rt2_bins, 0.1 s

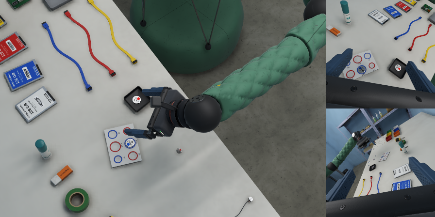R 683 -581 236, 63 76 -14, 69 -63 -36, 110. L 905 -103 141, -24 -77 -59, -96 30 0, 110. Camera 1473 16 1422, -41 -4 -91, -6 100 -1

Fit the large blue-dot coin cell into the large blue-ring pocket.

1 128 128 128 128 128 128 0 128 128 128 128 128 128 1
